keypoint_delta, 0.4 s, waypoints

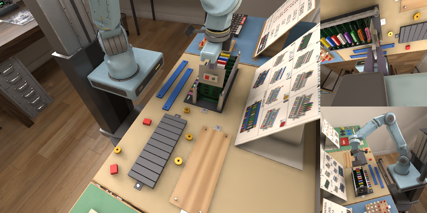R 130 367 480, 1 100 0, -46 0 -89, 7. Base. Camera 567, -9 76 65, 99 11 0

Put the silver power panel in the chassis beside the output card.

R503551498494500496500500508
